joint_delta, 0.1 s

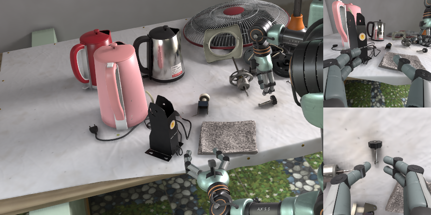R joints 1 31 91 -149 99 46, 395 -414 81, -12 0 -99, -70 71 9, 25, tips 0 -22 146, 12 21 147, -12 21 147. L joints -18 -3 79 -69 54 143, 421 44 111, 67 -74 0, -74 -67 0, 66, tips 0 42 145, 12 -41 147, -12 -41 147. Torso joints 755. Camera -48 902 1004, 47 -66 -58, -85 -52 -9

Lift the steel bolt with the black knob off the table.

R502480459476467480499t500500500i500500501m500500500 L500500500500500500501t500501500i500500500m500500500
